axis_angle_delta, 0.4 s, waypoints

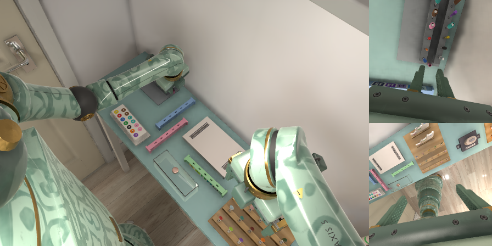R 398 -107 368, 0 0 -100, 0 -100 0, 110. L 504 411 53, 14 21 -97, 95 24 19, 26. Base. Camera 211 -181 932, 25 43 -87, 88 -48 1

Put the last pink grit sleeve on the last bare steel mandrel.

right position: 0.0 0.0 0.0
left position: 0.3 0.4 -3.2; rotation: 0.16 -0.67 -0.73 0.2; gripper: 2.0
base: 0.0 0.0 0.0
